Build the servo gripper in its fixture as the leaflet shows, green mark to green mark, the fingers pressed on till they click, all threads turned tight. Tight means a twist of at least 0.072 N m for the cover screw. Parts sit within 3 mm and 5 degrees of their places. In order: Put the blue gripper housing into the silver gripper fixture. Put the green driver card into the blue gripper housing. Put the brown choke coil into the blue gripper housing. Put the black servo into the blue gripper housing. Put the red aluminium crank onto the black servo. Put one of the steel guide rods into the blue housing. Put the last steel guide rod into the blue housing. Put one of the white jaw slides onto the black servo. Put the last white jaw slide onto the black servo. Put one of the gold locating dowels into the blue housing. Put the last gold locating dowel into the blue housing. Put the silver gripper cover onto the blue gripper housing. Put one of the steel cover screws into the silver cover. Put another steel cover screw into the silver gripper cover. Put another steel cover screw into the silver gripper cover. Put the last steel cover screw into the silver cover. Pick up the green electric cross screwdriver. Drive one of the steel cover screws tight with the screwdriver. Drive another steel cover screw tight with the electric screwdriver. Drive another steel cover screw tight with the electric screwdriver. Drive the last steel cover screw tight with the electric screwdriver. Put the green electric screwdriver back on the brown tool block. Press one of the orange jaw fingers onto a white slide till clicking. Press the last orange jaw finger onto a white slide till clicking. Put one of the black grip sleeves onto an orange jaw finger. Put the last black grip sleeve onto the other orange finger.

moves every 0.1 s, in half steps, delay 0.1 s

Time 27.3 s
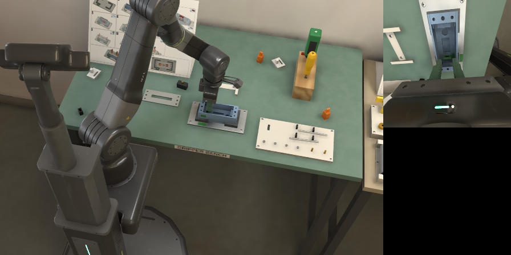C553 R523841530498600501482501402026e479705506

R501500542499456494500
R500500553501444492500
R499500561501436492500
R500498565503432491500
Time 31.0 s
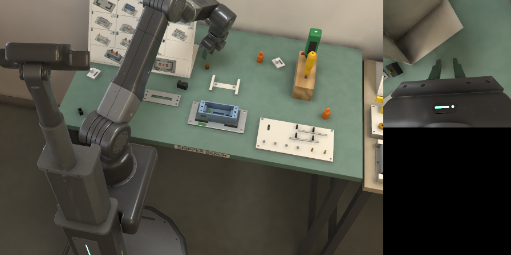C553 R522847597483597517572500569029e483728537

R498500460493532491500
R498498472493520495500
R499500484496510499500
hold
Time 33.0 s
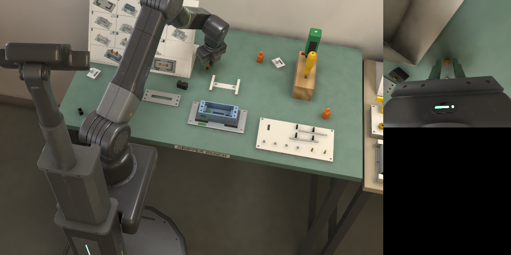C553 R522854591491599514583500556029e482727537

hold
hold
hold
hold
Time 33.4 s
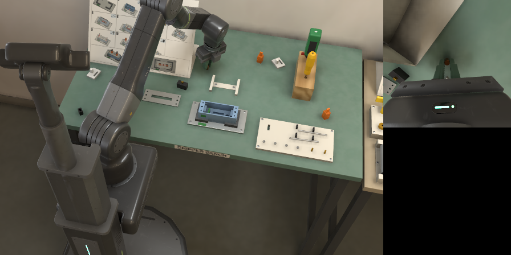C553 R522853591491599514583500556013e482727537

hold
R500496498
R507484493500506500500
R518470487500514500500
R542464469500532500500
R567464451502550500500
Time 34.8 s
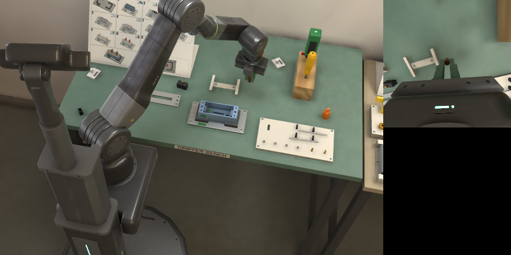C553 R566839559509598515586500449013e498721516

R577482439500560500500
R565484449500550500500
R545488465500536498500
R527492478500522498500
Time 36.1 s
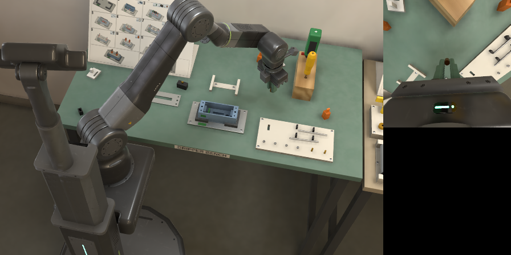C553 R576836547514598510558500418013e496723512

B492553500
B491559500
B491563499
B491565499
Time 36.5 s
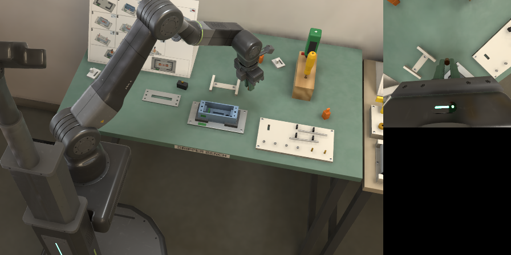C553 R552835548514598510558500418013e471723513

R500500498 B491565500
B491562500
B492557500
B493550500
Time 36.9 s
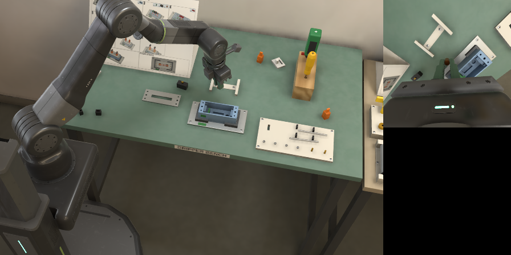C553 R525835550515598510557500418013e445723514

B494541500
B495531500
B497520500
hold
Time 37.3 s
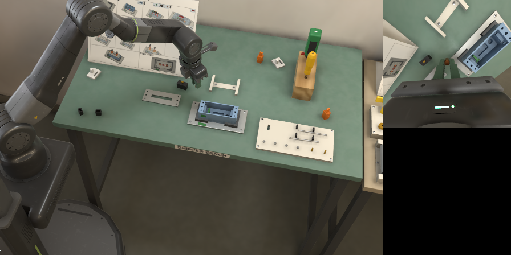C553 R508835551515598510557500418013e430723515

hold
hold
hold
hold
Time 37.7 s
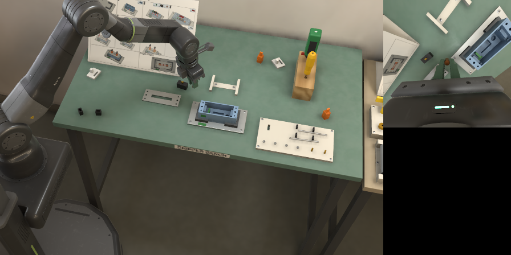C553 R508836551514598510557500418013e430723515

R510498488500510500500
R530500475500524500500
R554502457500540500500
R570502442500554500500
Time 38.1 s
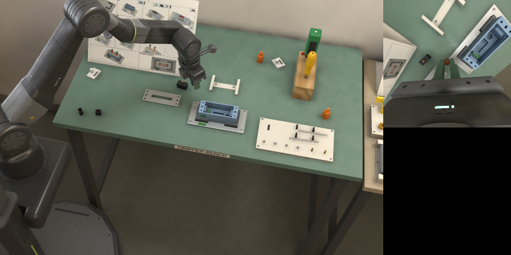C553 R513836547515598508547500412013e434726514

R579504435502562498500
R581504435500562498500
R572502442500556498500
R561502450500548498500
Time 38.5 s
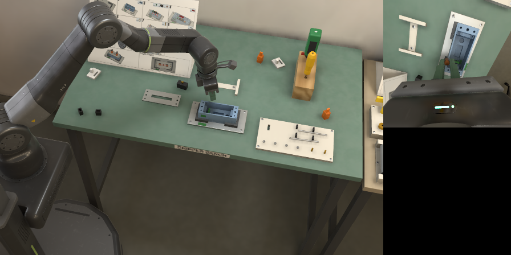C553 R530837534517598501504500400013e443734510

R541500465502534498500
R527500476500522500500
R512498488500510500500
hold
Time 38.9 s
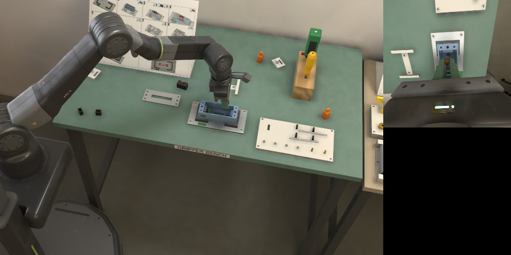C553 R538838527517598497481500402013e448738508

hold
hold
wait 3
R498510498
R500522498
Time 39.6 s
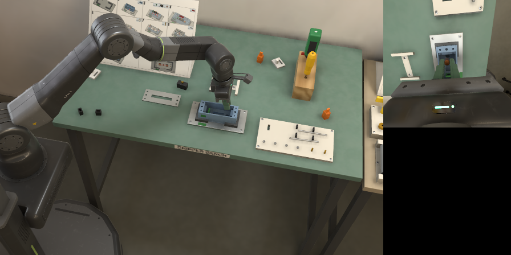C553 R538838527518598497481500402013e448739508

R500532498
R500534498
R498530498
R496526499
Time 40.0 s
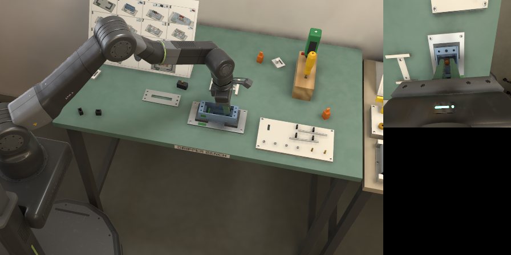C553 R539845527517598497481500402013e450742509

R498518498
R498514498
R498510498
R498510498
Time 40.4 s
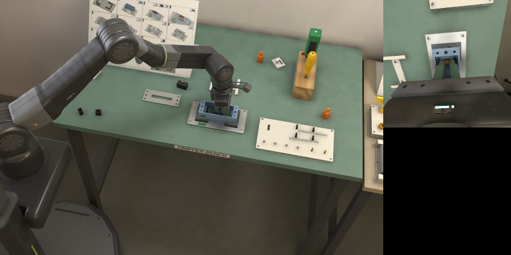C553 R539849527518598497481500402013e451744510

R498506498
hold
hold
R498498498500500500510
R498498498500500500506
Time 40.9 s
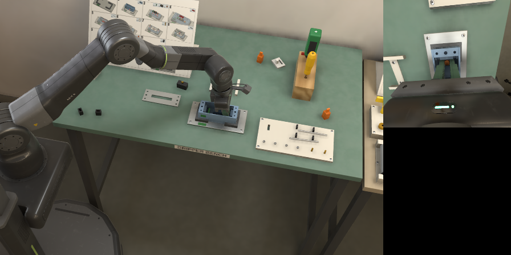C553 R539850527518598497481500402013e451745510

hold
hold
hold
hold
hold
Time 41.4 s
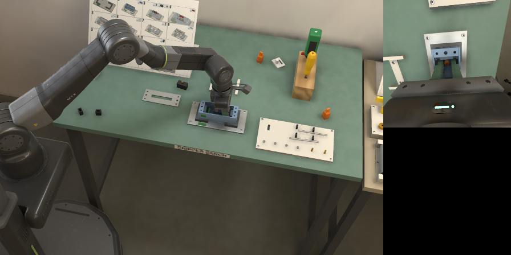C553 R539851527517598497481500402019e451745510

hold
R498486498
R498466498
R498454498
R498456498
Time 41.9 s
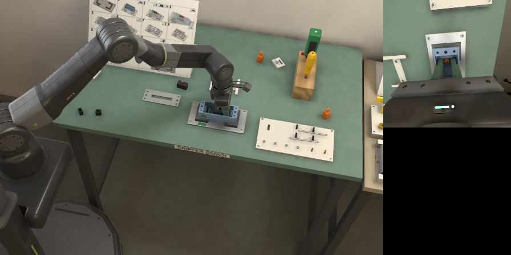C553 R539845527518598497481500402019e450742509

R498468498
R498484498
hold
hold
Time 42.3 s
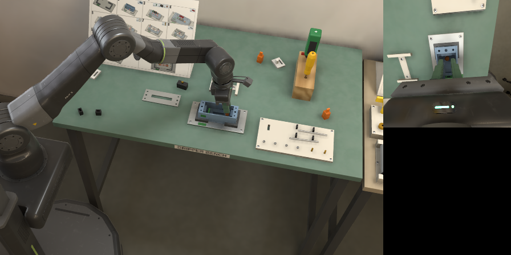C553 R539841527517598497481500402019e449740509

hold
R482498513500502502515
R464498530501506504500
R440496554501508506500
R422498569501510508500
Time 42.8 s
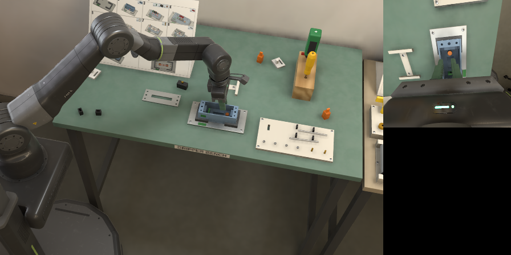C553 R532841533515599497478500403034e445738512

R407500579504512510500
R404498584504512512500
R404498586504512512500
R408500583504512512500
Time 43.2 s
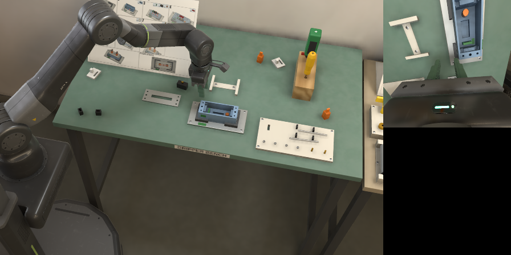C553 R512841551507600498469500405034e436733521

R416504574504510510500
R430510560503508508500
R454516540503506506500
R475516520501504504500
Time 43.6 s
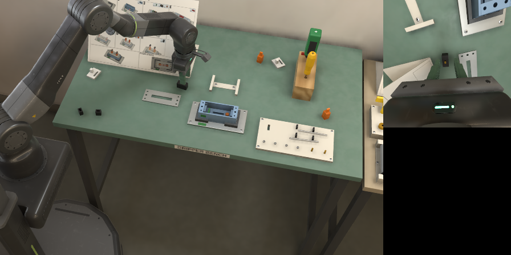C553 R498844565501600500463500407034e430732527

R491510506
R496502501
hold
hold
hold
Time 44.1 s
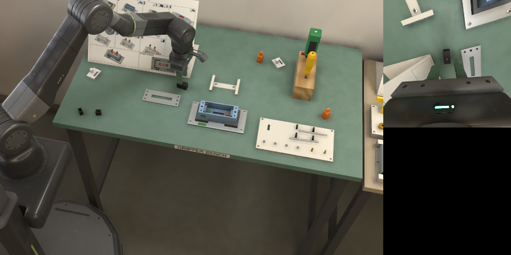C553 R497845566501600500462500407034e430733528

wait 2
R500516500502500502500
R500532500
R500538498
R498530498
R498516498
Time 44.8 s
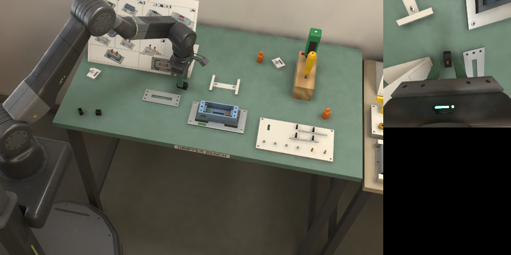C553 R497852566500600500462500407034e433737530

R498504498
hold
hold
R500498498500500500466
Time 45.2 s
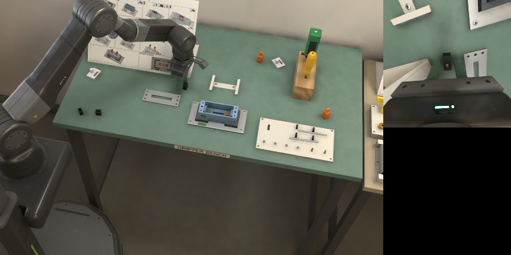C553 R497853566500600500462500407034e433738530

hold
R498498498
hold
hold
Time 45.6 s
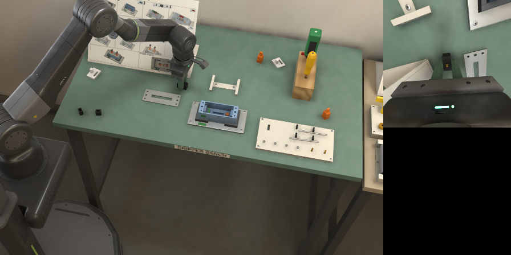C553 R497853566500600500462500407019e433738530

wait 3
R498494498
R500476498
R503454493
R520432475500496498500
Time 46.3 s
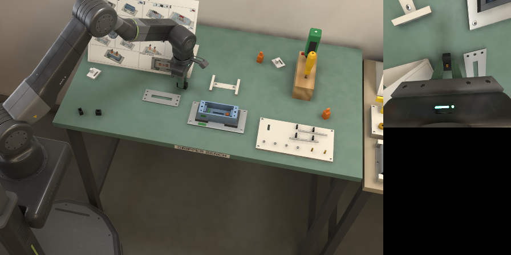C553 R498850566500600500462500407019e432736528

R541426449500492500500
R563444425500490500500
R577472411500488500500
R582490404500486500500
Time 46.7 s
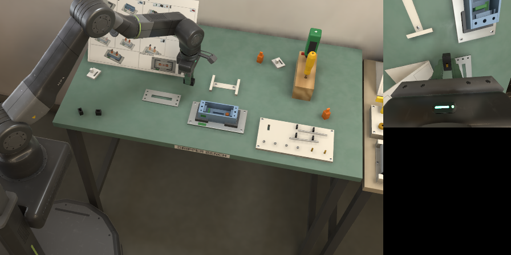C553 R508838554500600500468500405019e437732519

R582496404500486500500
R571498414500486500500
R561498428500488498500
R543498449500492498500
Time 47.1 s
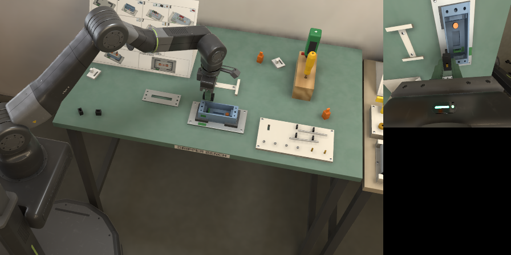C553 R525837535499600501478501402019e446737510

R527498467
R512498484498498500500
hold
hold
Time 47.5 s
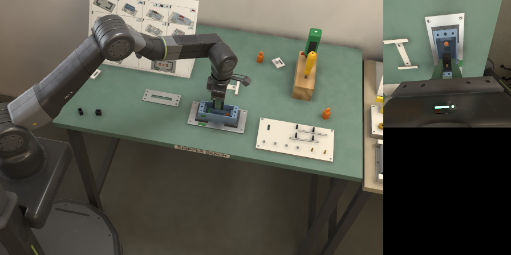C553 R530838529499600500481500402019e449740508

hold
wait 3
R500508498
R500520498
R500532498
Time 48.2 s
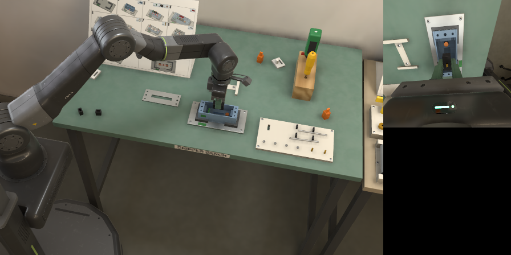C553 R531839529499600500481500402019e449741508

R498534498
R498532498
R498524498502500498500
R498514498
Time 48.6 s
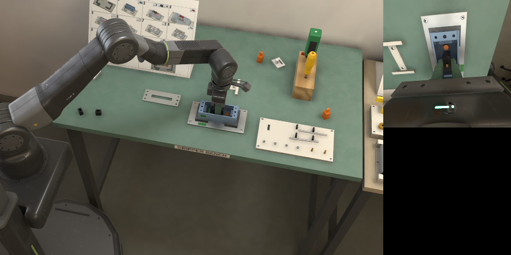C553 R531846529499600500481500402019e451744509

R498506498
R498502500
R496500501
R496498499
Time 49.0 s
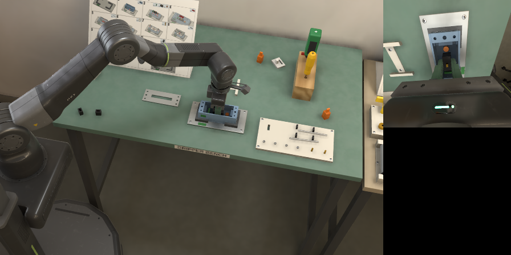C553 R531848529500600501481501402019e451744509

R497500496
hold
R499500496
hold
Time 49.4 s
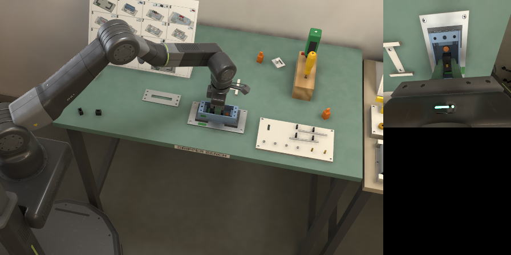C553 R531848529500600501481501402019e451744509

R498504498
R496506501
R496508501
R498504498
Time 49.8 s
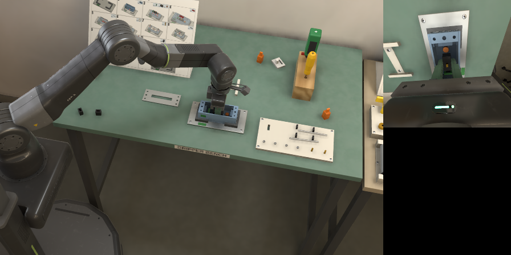C553 R531850529500600500481500402019e452745509

R498500498
hold
hold
R498498498500500500510
R498498498500500500505
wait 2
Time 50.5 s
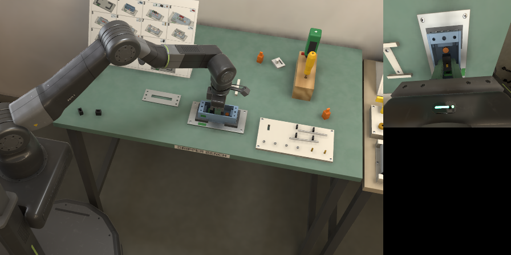C553 R531850528500600500481500402019e452745509

hold
hold
R498486498
R498466498
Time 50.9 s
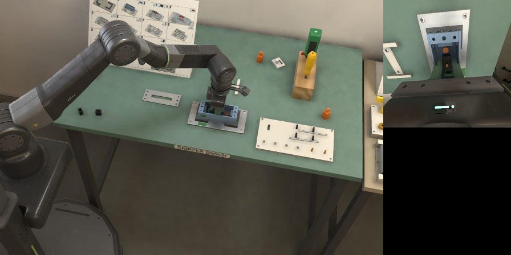C553 R531850528500600500481500402024e452745509

R498454498
R498458498
R498470500
hold
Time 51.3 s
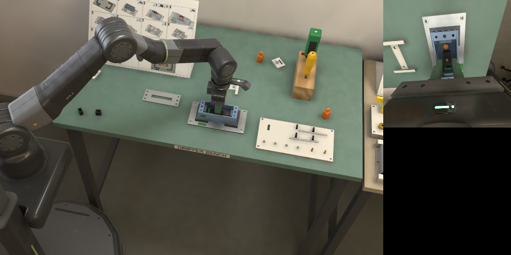C553 R531841529500600500481500402024e450741508

R498496498
hold
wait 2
R479494507500492502512
R456488519501484504500
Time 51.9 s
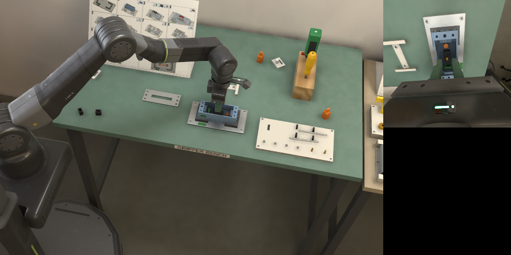C553 R530841529500600500482500402024e449740509

R428478532501474506500
R405472541501464508500
R390470550500458510500
R384470551498456511500
